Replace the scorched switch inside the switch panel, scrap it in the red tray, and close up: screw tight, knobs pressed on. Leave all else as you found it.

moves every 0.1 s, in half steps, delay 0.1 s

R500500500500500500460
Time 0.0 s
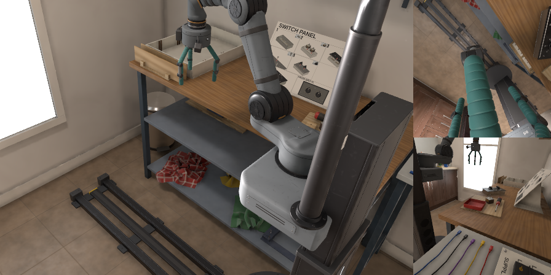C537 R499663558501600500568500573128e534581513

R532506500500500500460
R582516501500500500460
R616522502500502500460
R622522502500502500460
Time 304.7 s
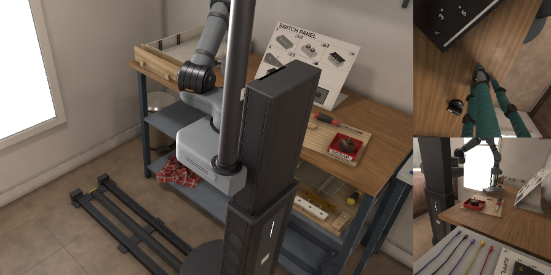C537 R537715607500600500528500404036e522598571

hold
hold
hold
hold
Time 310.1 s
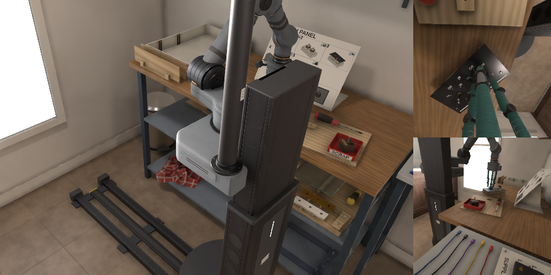C537 R580700580500600500517500401045e545587554

R442476558500490500500
R425496576499488502500
R419504580499488502500
R417506581500488500500
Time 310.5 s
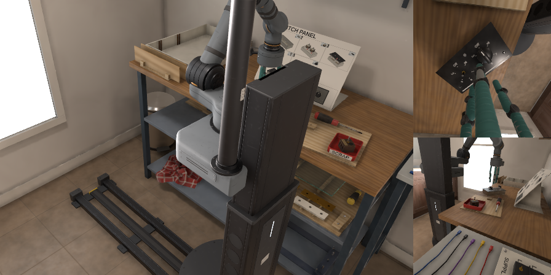C537 R569693591500600500523500403052e537585557

R417506581502488501500
R417508581502488501500
R419508582502488501500
R419508582502488501500
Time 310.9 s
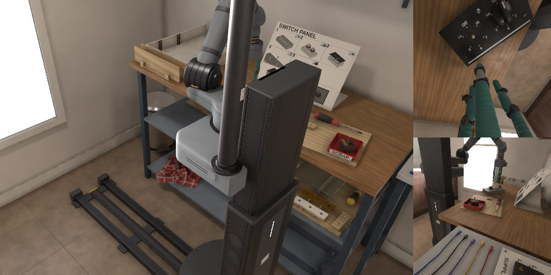C537 R551694609500600499532499405052e528588566

R419508580502488501500
R426514574501490503500e467536541
R435524564501492503500e471542541
R454544548502494501500
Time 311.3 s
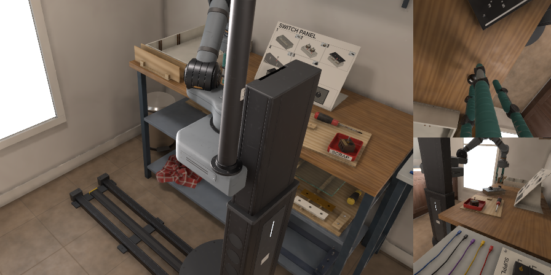C537 R532697628500600498541498409052e518598580

R472556531
R488538515
R496512505504500501500
hold
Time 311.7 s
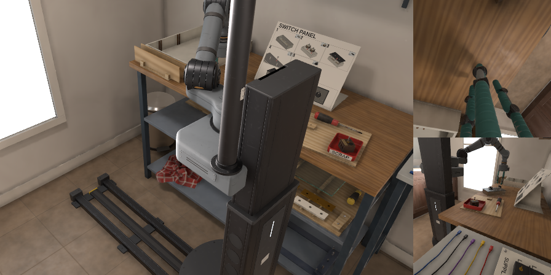C537 R526706634501600498543498410052e517604584

R503500499
R503504499
R503518499500510500500
R503532497500520500500
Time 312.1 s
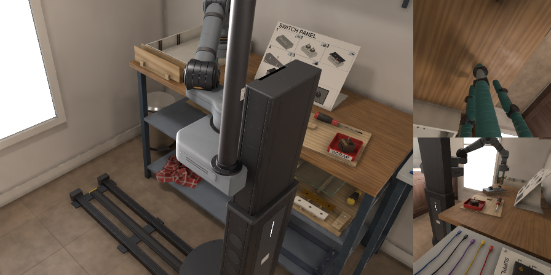C537 R526706634500600500543500409052e517604583

R503538499500516500500
R501536498500508500500
R500522500
hold
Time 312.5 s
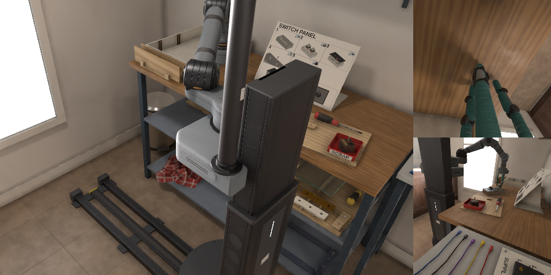C537 R526714633500600499532499405052e517608585

hold
R501500498500500500460
R500500500500500500460
R500500500500500500460
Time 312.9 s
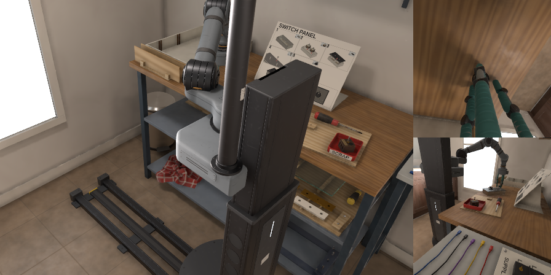C537 R526715633500600500532499405052e517608586

R500500500500500500460
R502500501500500500461
hold
R500500500
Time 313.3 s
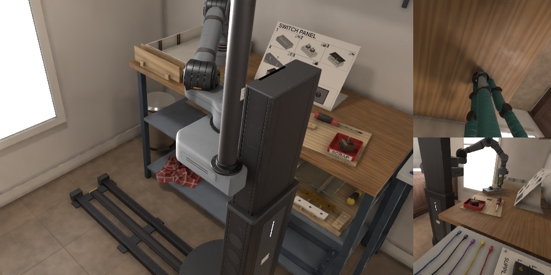C537 R527715633500600500532500405022e517608586

hold
hold
hold
R503470499
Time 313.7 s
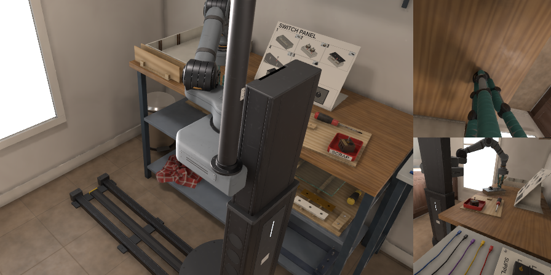C537 R527715633500600500532500405020e517608586

R508438496
R516418491
R525416483
R541438472497502501500
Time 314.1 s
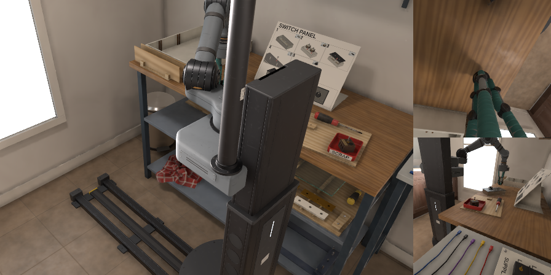C537 R528703632500600500532500405020e518601582

R560466461497506501500
R573486453500508500500
R579496449500508500500
R580500445498508499500
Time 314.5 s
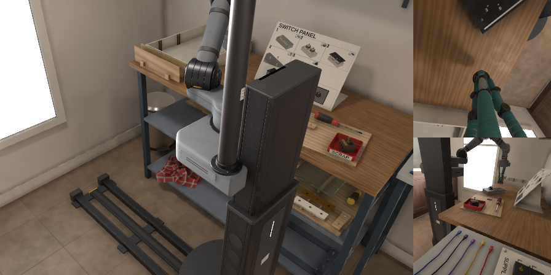C537 R540694624500600501529501404020e524594574

R581500448498508499500
R581500448498506499500
R581500448498506499500
R580500447498508499500
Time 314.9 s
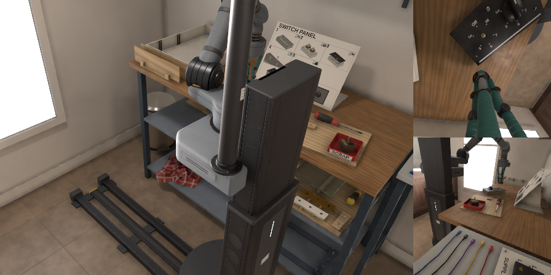C537 R558694613499600500523501403020e533591569

R576500450498508499500
R560510460499506497500
R541518474501504498500
R519514488
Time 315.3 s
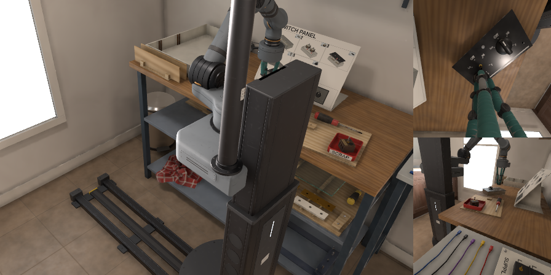C537 R576695602500600500518500402020e544590564

hold
hold
hold
R500502500
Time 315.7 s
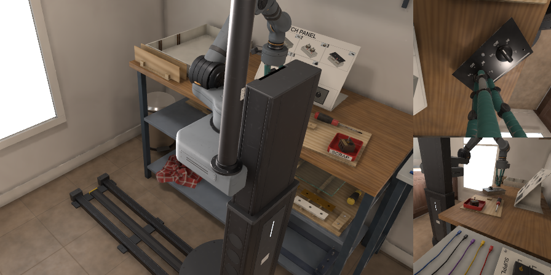C537 R577696601500600500517500402020e544590564

R501506498
R499516497
R498524499
R500516500
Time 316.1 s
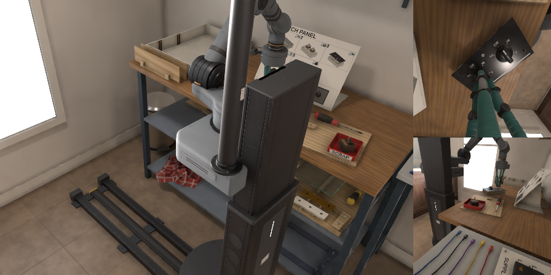C537 R577698600500600500517500402020e544591565

hold
R500500500
hold
R500502500
